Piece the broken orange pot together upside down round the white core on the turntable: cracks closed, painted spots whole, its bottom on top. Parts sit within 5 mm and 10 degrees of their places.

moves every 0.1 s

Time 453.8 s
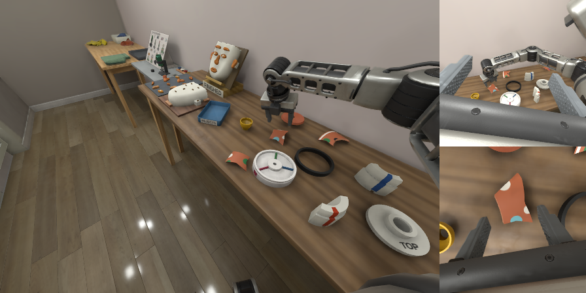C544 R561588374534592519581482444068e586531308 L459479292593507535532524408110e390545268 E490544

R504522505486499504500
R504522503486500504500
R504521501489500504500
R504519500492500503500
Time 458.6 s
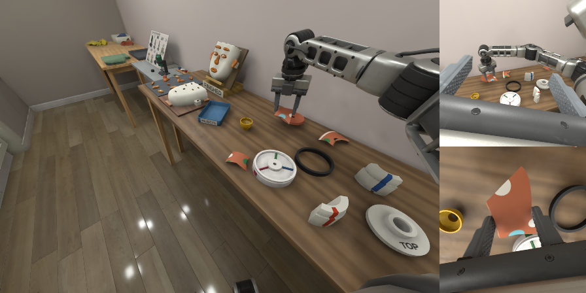C544 R563575376509600502586493449054e586526308 L459479292593507535532524408110e390545268 E490544

R493460501507500515500
R492464500507500515500
R492468500507500515500
R492474500507499515500
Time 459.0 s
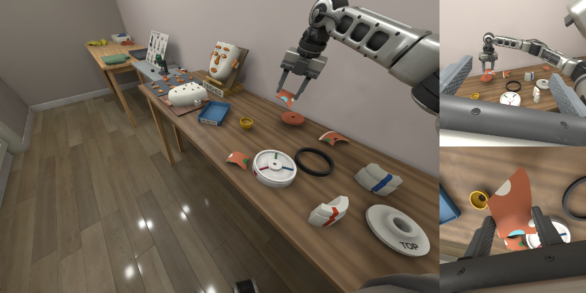C544 R559559376487598513584518450054e593522304 L459479292593507535532524408110e390545268 E490544

R491478500508499515500
R491483500508500515500
R492487500507500514500
R493493500506499512500
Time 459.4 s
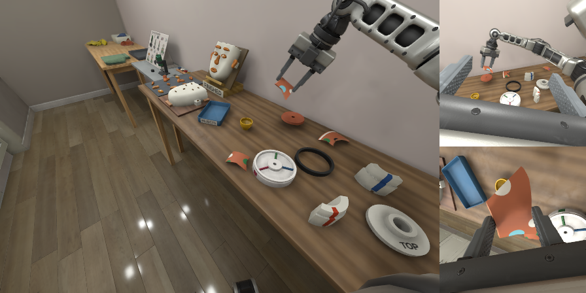C544 R556551376466591524578542454054e600524300 L459479292593507535532524408110e390545268 E490544

R494496500505499510500
R497499500503500506500
hold
hold
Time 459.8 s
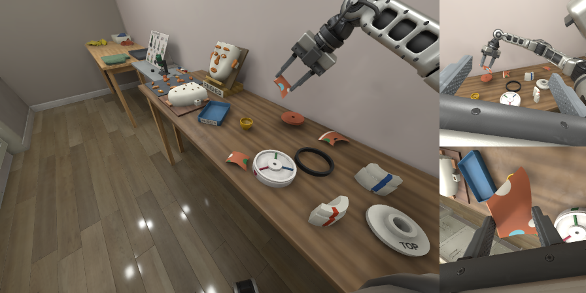C544 R554550376457586528574551456054e604526297 L459479292593507535532524408110e390545268 E490544

hold
hold
hold
R499500500
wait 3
B500500498
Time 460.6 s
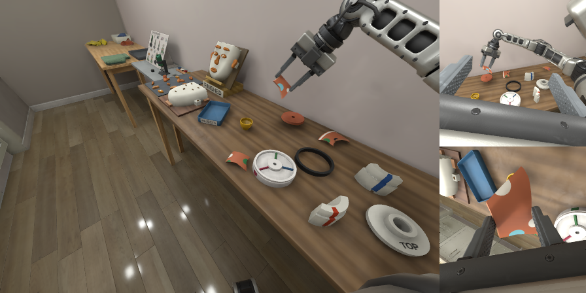C544 R554550376457586528574551456054e603526297 L459479292593507535532524408110e390545268 E490544

B499500493
B498500486
B497500478
R501500499 B497500471
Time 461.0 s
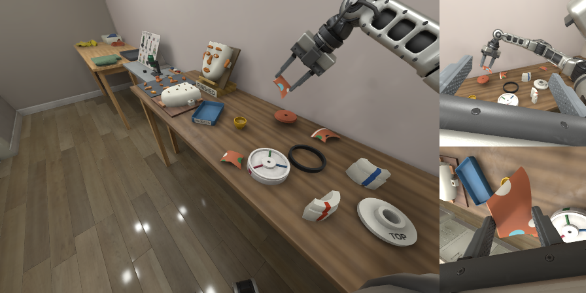C544 R554550376457586528574551456054e603526297 L459479292593507535532524408110e390545268 E490544

B496500464
R501500500 L501500500 B495500457
L501500500 B495500450
R501500499 B494501444
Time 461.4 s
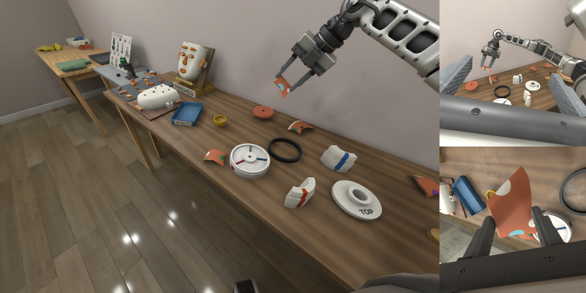C544 R554550376457586528574551456054e602526300 L459479292593507535532524408110e389545266 E490544

R501500500 B493501439
B493500434
B493500430
R501500500 B492501426
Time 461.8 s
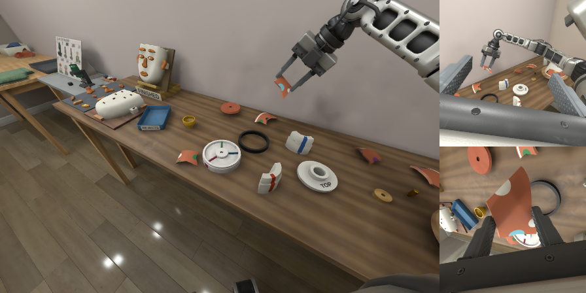C545 R555550376457586528574551456054e601526300 L459479292593507535532524408110e389545266 E490544

L500500500 B491501423
B491501420
B491500418
B491500417
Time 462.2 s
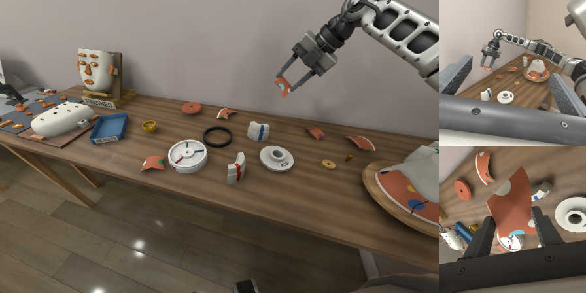C545 R555550376457586528574551456054e601526301 L459479292593507535532524408110e389545265 E490544

B491501416
B491501416
B491501417
B491501419
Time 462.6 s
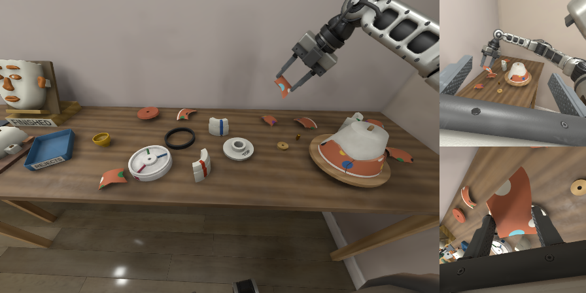C545 R555550376457586528574551456054e601526301 L459479292593507535532524408110e389545265 E490544

B491501421
B492500424
B492500428
B492500432
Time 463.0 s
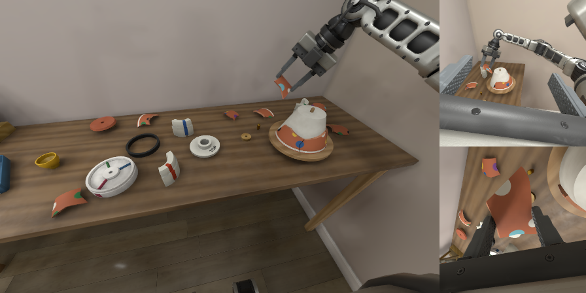C545 R555550376457586528574551456054e602526300 L459479292593507535532524408110e389545266 E490544

B493501436
B494501441
B494500447
R499500500 B495500453
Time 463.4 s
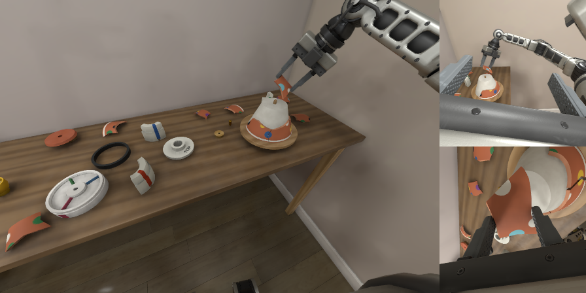C545 R555550376457586528574551456054e602526299 L459479292593507535532524408110e390545267 E490544

B496500459
B496500466
R499500501 L499500500 B497500474
R499500500 B498500482
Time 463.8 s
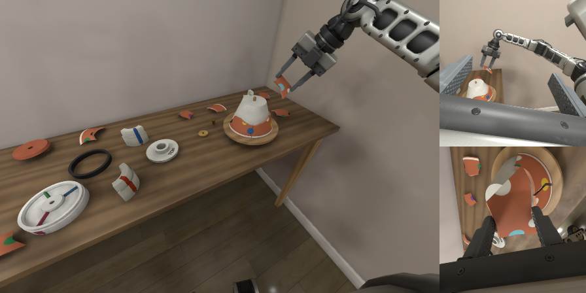C544 R554550376457586528574551456054e603526298 L459479292593507535532524408110e390545268 E490544

B499500489
R498500501 L499500500
hold
hold
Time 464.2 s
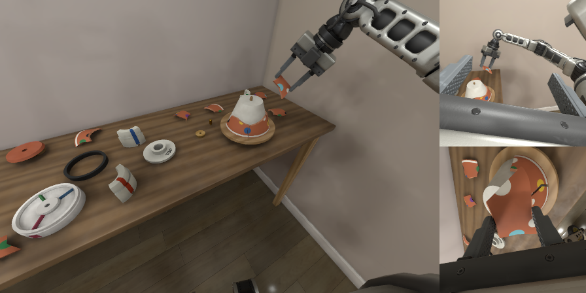C544 R554550376457586528574551456054e603526297 L459479292593507535532524408110e390545268 E490544

hold
R500501500
R499505500501500502500
R498510499503500505500
R498511499503500506500
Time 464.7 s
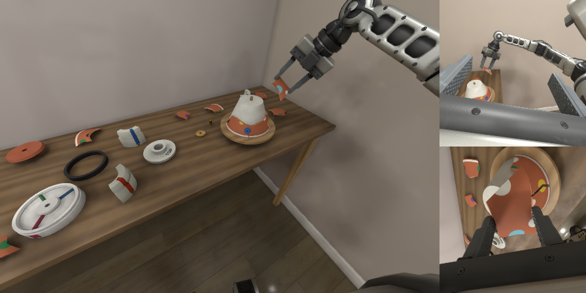C544 R553553376454584530572554457054e605528296 L459479292593507535532524408110e390545268 E490544

R499510499503500506500
R499512498504500507500
R499516497506500510500
R499519496507500513500
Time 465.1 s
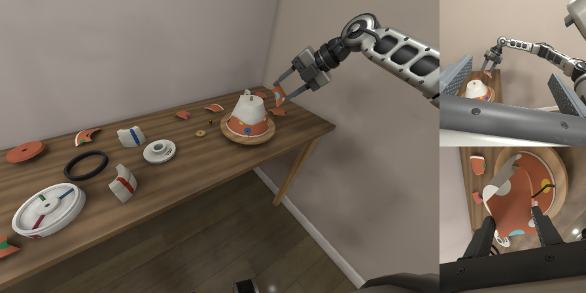C544 R553558375445576535565565461054e610533291 L459479292593507535532524408110e390545268 E490544

R498521497508499515500
R495523499509499516500
R493525500509500515500
R492522502507501513500
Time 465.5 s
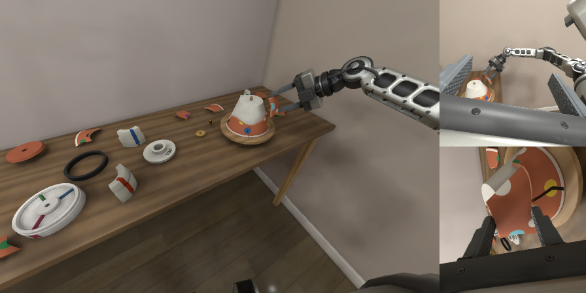C544 R551568374430557543549582471054e615541284 L459479292593507535532524408110e390545268 E490544

R492518503505500510500
R495510502503500506500
hold
hold
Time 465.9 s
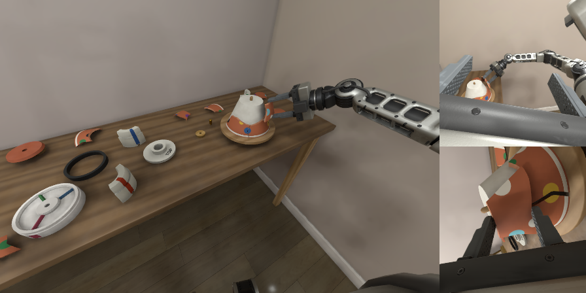C544 R549573375425547546540588475054e615545282 L459479292593507535532524408110e390545268 E490544

hold
hold
R495503502
R490506504500500499500
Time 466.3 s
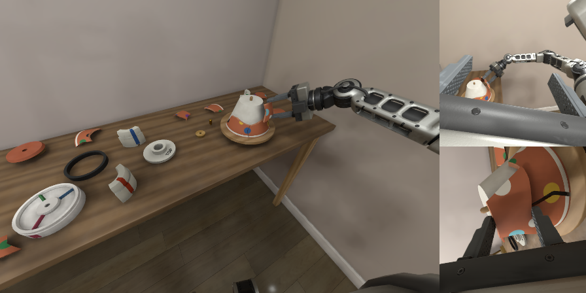C544 R547574376425548546541588475054e615545283 L459479292593507535532524408110e390545268 E490544

R489506504
R491504504
R494502503
R497502502
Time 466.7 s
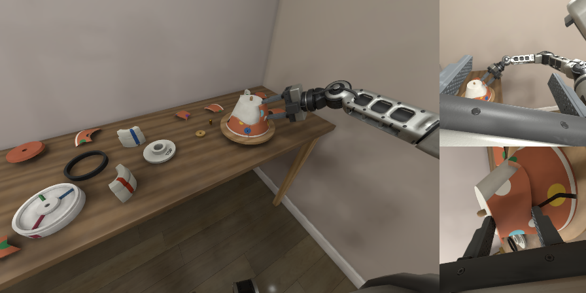C544 R544576377425548546541588475054e613546285 L459479292593507535532524408110e390545268 E490544

hold
R499501500
R499501500
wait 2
R499501500499500500510
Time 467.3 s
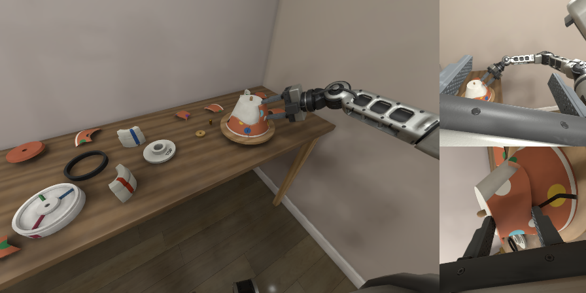C544 R544576377425548546541588475054e613547286 L459479292593507535532524408110e390545268 E490544

R499501500499500500508
hold
hold
R503499499
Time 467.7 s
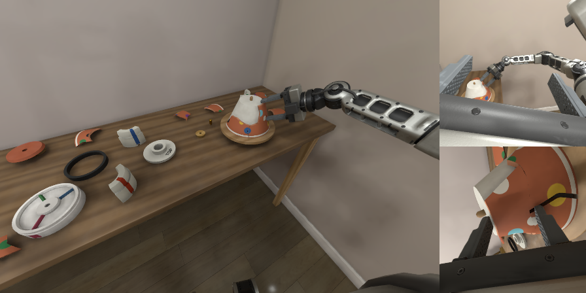C544 R544576377425548546541588474062e613547286 L459479292593507535532524408110e390545268 E490544

R507498497
R508497496
R507496497
R505494499502498502500
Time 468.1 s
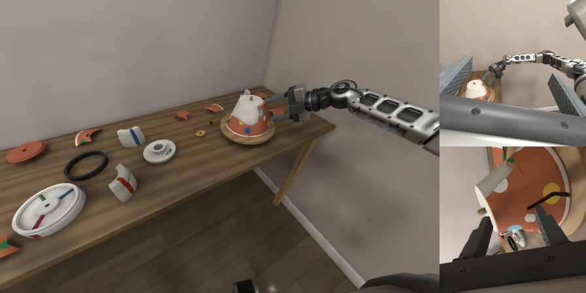C544 R546575376425548546541588474062e614546284 L459479292593507535532524408110e390545268 E490544

R502493501504495506500
R501493503506494510500
R501492504506493511500
R500494504505495509500
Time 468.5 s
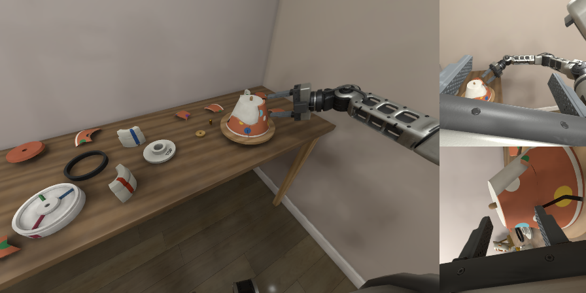C544 R547571377415533542530594485062e613550284 L459479292593507535532524408110e390545268 E490544

R495497503
R493500503500499501500
R492499503
R494500503
